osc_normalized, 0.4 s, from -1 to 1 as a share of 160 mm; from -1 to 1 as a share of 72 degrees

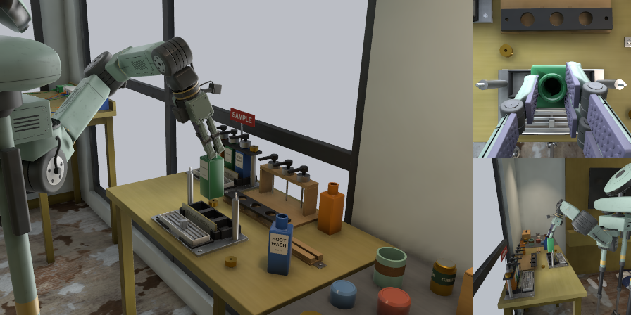R 544 -262 210, 40 -11 -91, -27 -96 0, 24. Camera -271 -987 545, 75 59 -32, 62 -78 2

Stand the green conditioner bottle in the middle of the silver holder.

[-0.003, 0.009, -0.226, -0.001, -0.003, 0.006, 0.75]
